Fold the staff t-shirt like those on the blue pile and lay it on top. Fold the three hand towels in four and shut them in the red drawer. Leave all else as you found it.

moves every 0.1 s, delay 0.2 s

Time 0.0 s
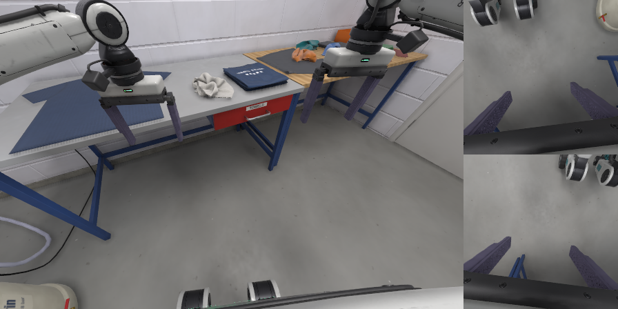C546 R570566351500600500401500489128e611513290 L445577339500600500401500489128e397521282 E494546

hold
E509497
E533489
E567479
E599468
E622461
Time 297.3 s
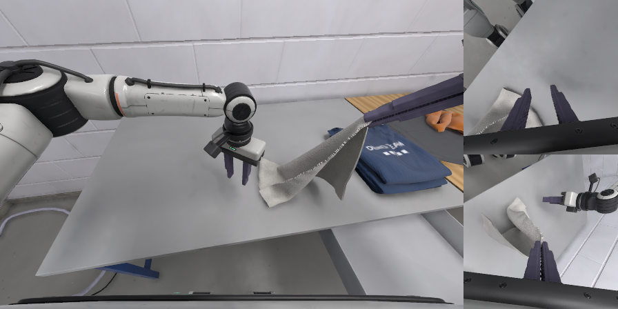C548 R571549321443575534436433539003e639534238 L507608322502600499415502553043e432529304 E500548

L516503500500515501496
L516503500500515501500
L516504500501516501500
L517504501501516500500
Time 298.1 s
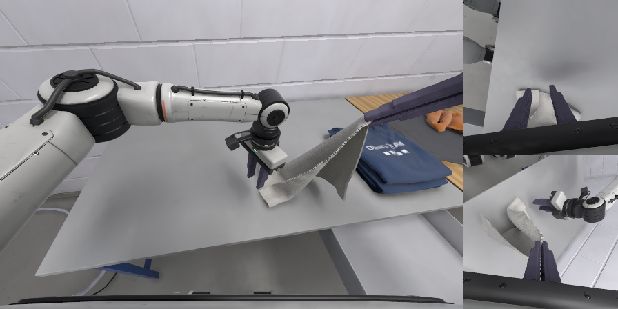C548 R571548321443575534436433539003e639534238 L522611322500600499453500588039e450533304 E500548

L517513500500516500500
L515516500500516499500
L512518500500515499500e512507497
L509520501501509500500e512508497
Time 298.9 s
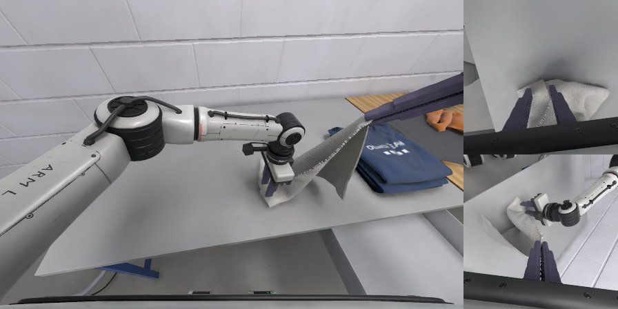C548 R571548321443574534436433539003e639534238 L532625322500600500485500599039e462541302 E500548

R500500500 L500503500
hold
hold
hold
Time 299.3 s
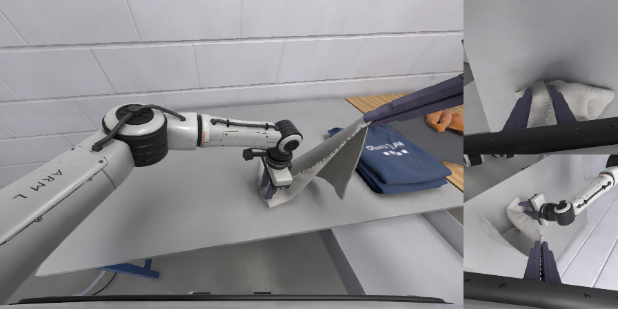C548 R571549320443575534436433539003e639534238 L532629322500600500484500599039e463543301 E500548

hold
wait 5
L500501500
L500502500
L500502500
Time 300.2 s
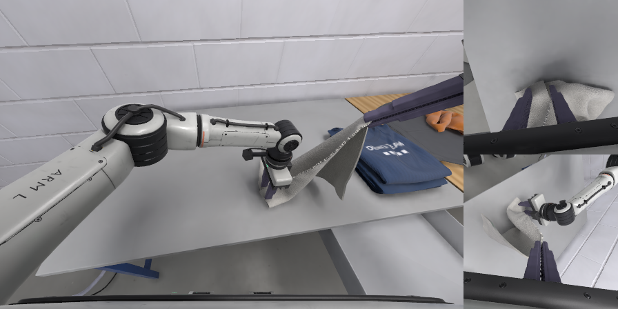C548 R571549320443575534436433539003e639534238 L532629322500600500484500599039e463543302 E500548

L500502500
L500502500500500500490
L500501499500500500490
L501501498
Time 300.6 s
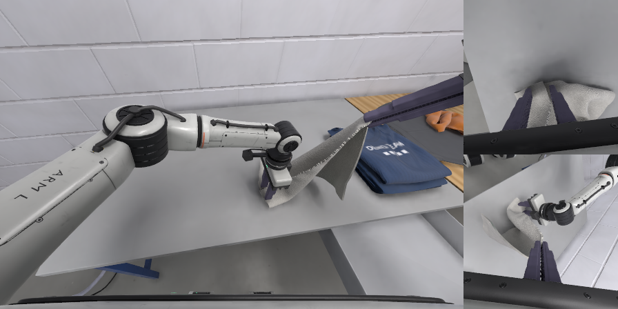C548 R571549320443575534436433539003e639534238 L532630322500600500484500599039e463543302 E500548

L501501497
L500501496500501500490
L500501497500501500490
L500502497500500500490
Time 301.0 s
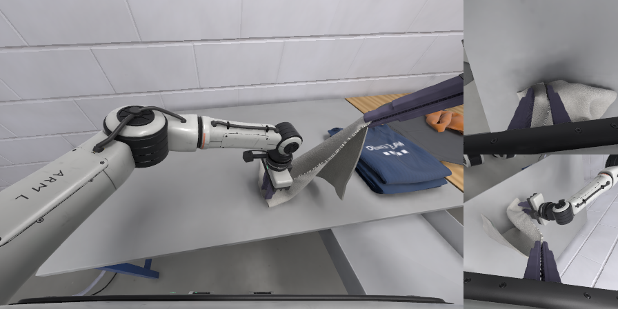C548 R571549320443575534436433539003e639534238 L533630321500600500484500599028e463544301 E500548

L501502497500500500490
L500501497500500500491
L501501496
L500501497500500500497
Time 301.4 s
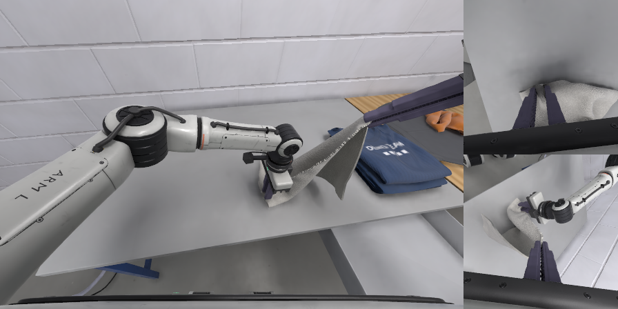C548 R571549320443575534436433539003e639534238 L533630320500600500485500599009e462544302 E500548

L500502496
L500502497
L501501497
hold
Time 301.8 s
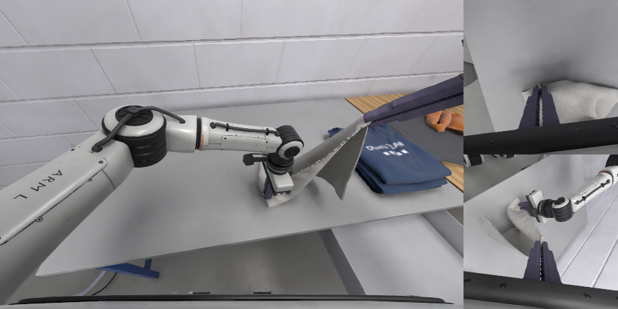C548 R571549320443575534436433539003e639534238 L533630319500600500485500599006e462544302 E500548

L500502498
L500502499
hold
hold
hold
hold
hold
hold
hold
hold
L500502499
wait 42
R500500501 L496497499
R499500502500501500500 L492491500501500501500
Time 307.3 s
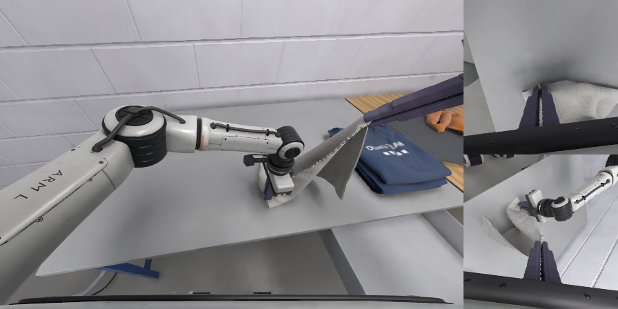C548 R571549320443575534436433539003e639534238 L533630318500600500485500599006e462544302 E500548

R498500504500503500500 L488484501503499501500
R497499505500503499500 L485478501504499500500
R496499505499503499500 L481474501504500501500
R496500507499504499500 L479472503504500501500
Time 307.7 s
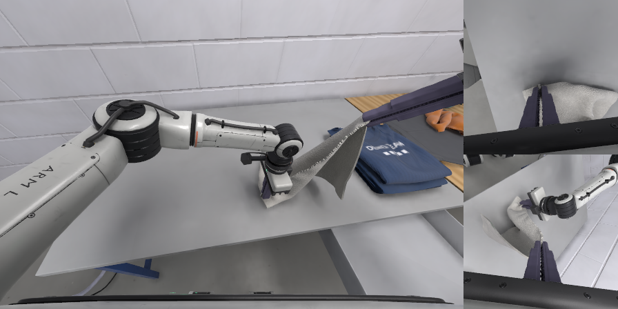C548 R571549322444575536437434540003e639534239 L529625318500600503484497599006e456539303 E500548

R496500508500504499500 L479471504504500501500
R495500508500504499500 L478472504505500501500e480477501
R495500508499504499500 L477472504505500501500e478475499
R495500509499504499500 L476473505504500501500
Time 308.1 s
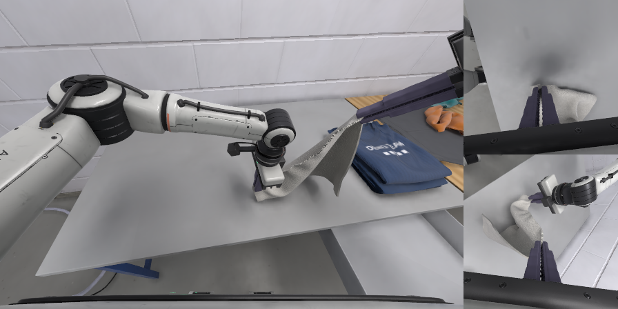C548 R569549325447576538438435544003e638534243 L520613319499599510484489598006e446529304 E500548

R494500510500504500500 L477473507504500502500
R493500510500504500500 L477473507505500502500
R494500511500505500500 L476473507505500501500
R493500512500505500500 L476473508505500501500
